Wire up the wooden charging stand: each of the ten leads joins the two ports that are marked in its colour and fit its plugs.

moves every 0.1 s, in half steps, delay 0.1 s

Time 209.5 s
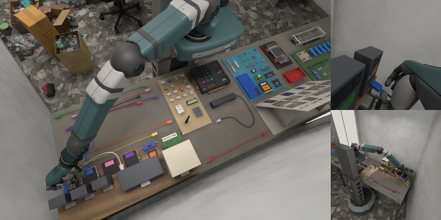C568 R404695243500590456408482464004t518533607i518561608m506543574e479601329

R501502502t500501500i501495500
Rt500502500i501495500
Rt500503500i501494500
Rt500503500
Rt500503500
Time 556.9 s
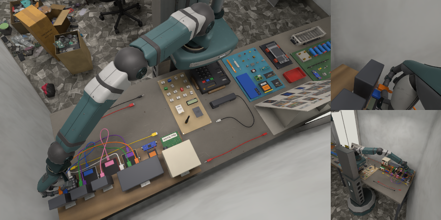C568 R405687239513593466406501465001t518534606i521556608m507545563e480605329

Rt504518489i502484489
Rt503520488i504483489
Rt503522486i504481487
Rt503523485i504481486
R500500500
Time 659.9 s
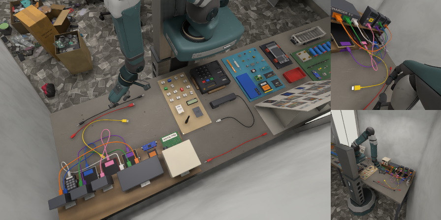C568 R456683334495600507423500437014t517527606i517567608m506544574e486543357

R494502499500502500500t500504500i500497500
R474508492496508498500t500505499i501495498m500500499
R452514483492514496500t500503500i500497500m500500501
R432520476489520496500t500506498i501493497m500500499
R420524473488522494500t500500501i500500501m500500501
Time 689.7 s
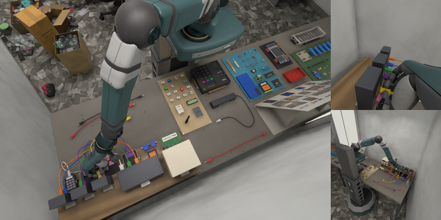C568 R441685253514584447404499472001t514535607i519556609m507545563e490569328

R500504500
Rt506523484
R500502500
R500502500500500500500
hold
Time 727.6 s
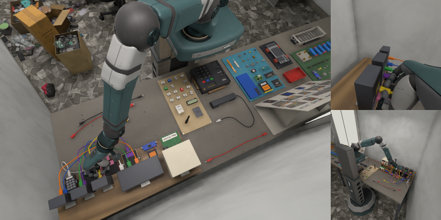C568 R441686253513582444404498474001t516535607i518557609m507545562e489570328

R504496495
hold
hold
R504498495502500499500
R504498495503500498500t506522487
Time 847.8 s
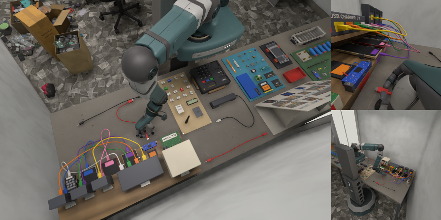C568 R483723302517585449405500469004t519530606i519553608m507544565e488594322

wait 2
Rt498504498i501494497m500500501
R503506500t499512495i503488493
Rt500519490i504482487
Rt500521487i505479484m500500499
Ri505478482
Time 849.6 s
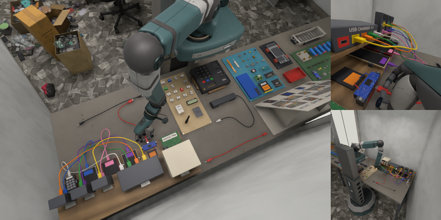C568 R484715296519587454408500461002t519533608i519554610m507545563e491584321

R502498499
R503498498
hold
hold
R500500500
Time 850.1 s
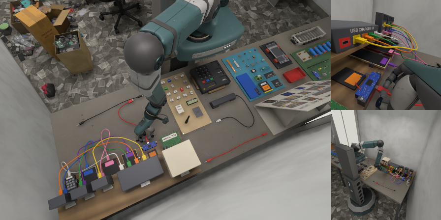C568 R485715295519587454408500461002t519533608i519554610m507545563e492584321

hold
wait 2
R502502499
R503502498
R502500496500498500500
R502500496
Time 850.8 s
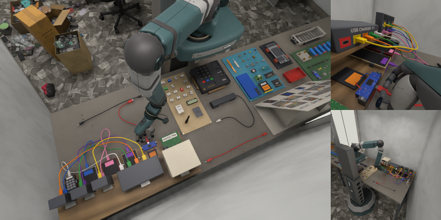C568 R485715295519587454408500461002t519533608i519555610m507545563e492584321

R501500494
R501500494
hold
hold
hold
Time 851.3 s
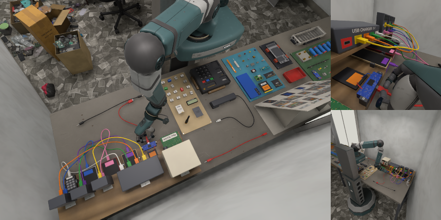C568 R485715295519587454408500460002t519533608i519555610m507545563e492584321

hold
hold
R497502500t499519486i505477480m499501499
R498502501
R498502501
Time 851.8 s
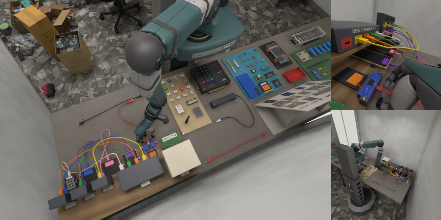C568 R485715295519587454408500460002t518533608i519555610m506545563e492584321

R498502501
R499502498
hold
R500502497
R499502496
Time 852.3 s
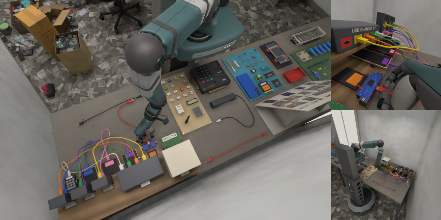C568 R485715294519587454408500461002t516534607i519555610m506546563e492584321

hold
hold
R499500498
R497500502
R496500505500502500500
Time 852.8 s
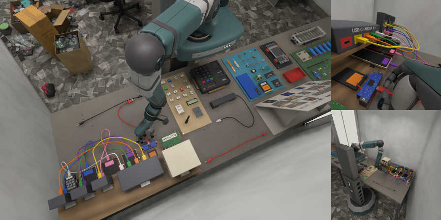C568 R485715294519587454408500460002t516534607i519555610m506546562e492584321

R495500506
hold
R500500500
hold
Rt503518487
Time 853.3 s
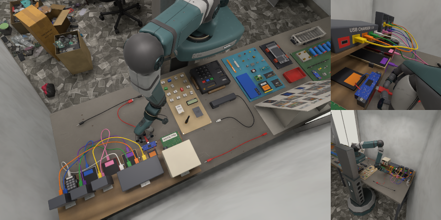C568 R484715295519587454408500461002t516534607i519555610m506546562e492584321

hold
hold
R499500498
hold
R499500498
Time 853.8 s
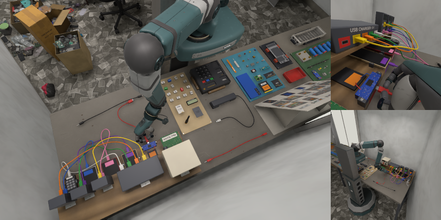C568 R484715295519587454408500461002t516534607i519555610m506546562e492584321

R499500496500498500500
R501500494
R501502494
R502502496
hold
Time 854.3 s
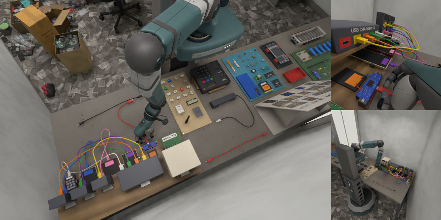C568 R484715294519587454408500461002t516534607i519555610m506546562e492584321

hold
R500500497
R502500499
hold
R503500498
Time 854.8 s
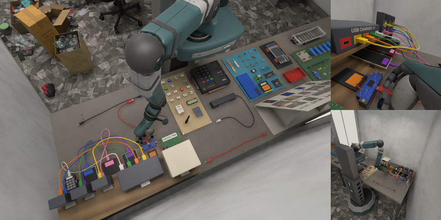C568 R485715294520587454408500461002t516534607i519555610m506546562e492584321

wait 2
R502500499
hold
R502500499501498502500
R503500498
hold
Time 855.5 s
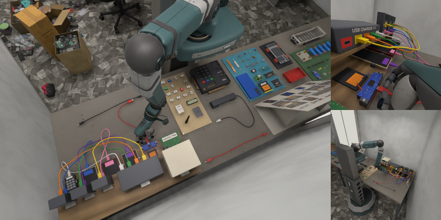C568 R485715294520587455408500460002t516534607i519555610m506546562e492584321

R504498495
hold
R505498496
hold
hold
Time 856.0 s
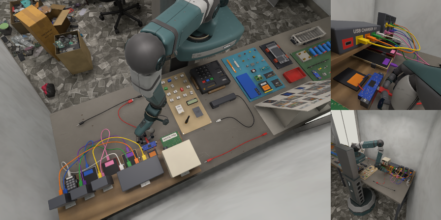C568 R485715294520587455408500460002t515534607i519555610m506546562e493583321

R503498498506496501500
R503498498510492503500
R504498499512490503500t505518487
R506498498512490503500
hold
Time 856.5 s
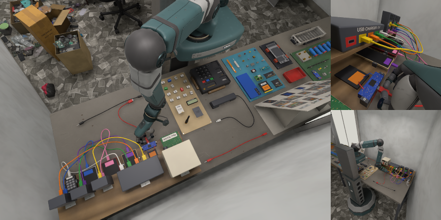C568 R485714294521591463411502454002t517534607i519555610m506546562e493580321

hold
R503500498501498502500
hold
hold
R502502496
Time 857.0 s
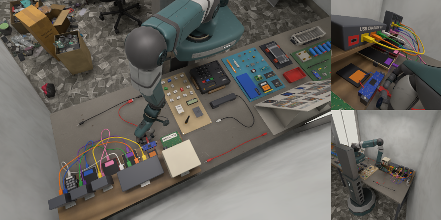C568 R485714294521591464412502453002t518533607i519555610m506545562e493580321

R500502497
R499502496500500500500
Rt502518487i506476478
hold
hold
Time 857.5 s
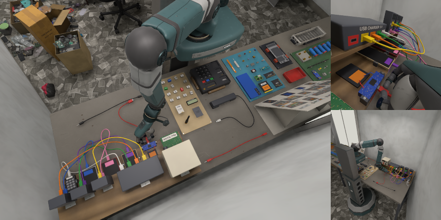C568 R485714294521591464411502454002t518533608i519555610m506545562e493580321

R499500496499496506500i506477479
R499498496500490510500
R499498496500488513500
R500500497498490511500
R500500497501496504500
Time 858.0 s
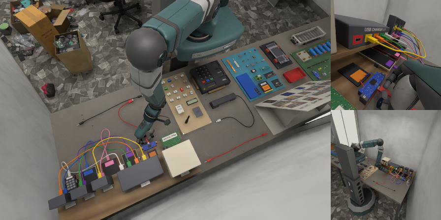C568 R485714294516592465415495448002t518533608i518555610m506545562e493581321

R500500497503500498500
R499500496502502496500
hold
hold
R502500496
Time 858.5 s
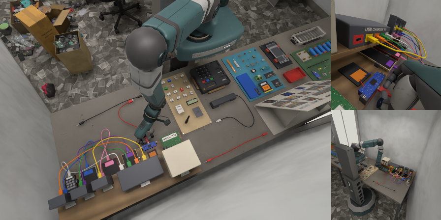C568 R485714294517592466415497448002t518533608i518555610m506545562e494580321

hold
R503500498
hold
hold
R503500498
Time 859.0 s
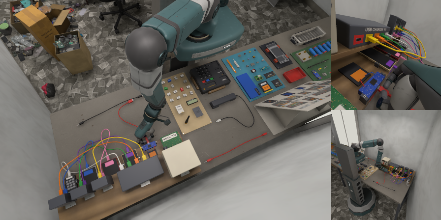C568 R485714294517592466415497448002t518533608i518555610m506545562e494580321

R504500499
hold
R506500498
hold
R506500498501498502500
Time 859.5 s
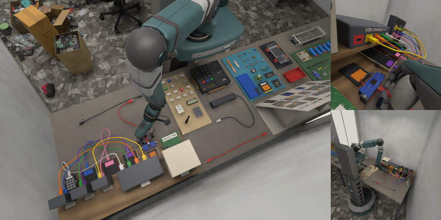C568 R485714294517592466415497448002t519533608i518555610m506545562e494580321

R503502498
hold
hold
hold
R503500498506498498500
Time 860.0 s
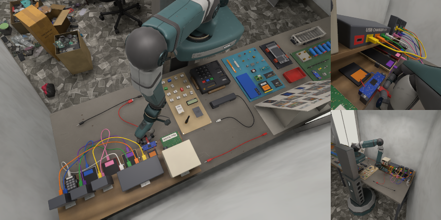C568 R485714294517592466415497448002t519533608i518555610m506545562e494580321

R503500498512496496500
R503500498515494496500
R503500498515492496500
R505500496
hold
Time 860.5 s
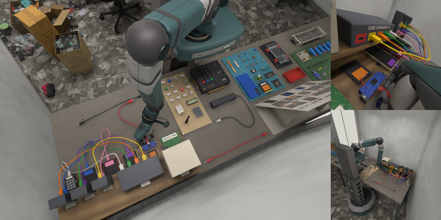C568 R485713294521595477417505445002t519533608i518555609m506545562e495575322

R506500495
hold
R506502495501498502500t502520485i506477482
hold
Ri505479485
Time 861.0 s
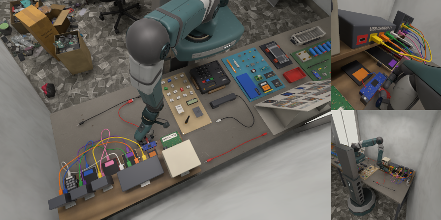C568 R485713293521595477417505444002t519533609i519554608m506545562e495575322

hold
Rt501518489i504483489
R503502500t500506497i501494497
Rt500499500i500501500
Rt500496500i500503500
R501502502500500500500t500494500i499505500
R500498503497504500500i499511499m500499505
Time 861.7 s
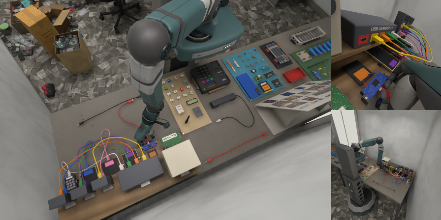C568 R486713293521595477417505444007t519530609i519557608m506545562e495575322

R496496505493508498500t499498498i499509499m500499506
R494496515486516498500t499501498i500505500
R492500526480522497500i500501500m500500506
R492506529478524497500t499501499m500500505
R494510525479520496500m500499505
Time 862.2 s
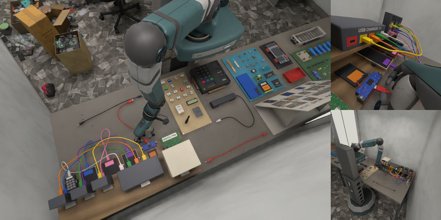C568 R484713297519590461410500457011t518529607i518565608m506544571e492580322

R496506515488512497500
R499502506
Rm500500501
hold
R497500500501498502500
R492502496507496502500
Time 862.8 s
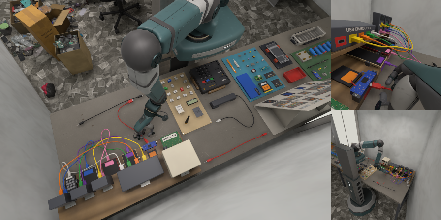C568 R484714299518588455408499462010t518529606i518565608m506543574e490583323

R486506491512492503500
R487512492515488504500
R491514494514488505500
R496514495508492504500
R499512498
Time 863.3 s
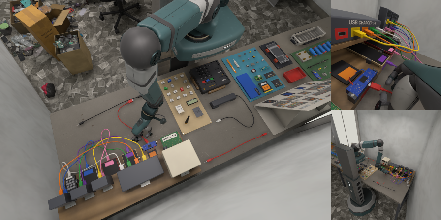C568 R481717298518592466411500454010t518529606i518565608m506543574e490582323

R500506500
hold
hold
hold
R502500499t500505500i500495500
hold
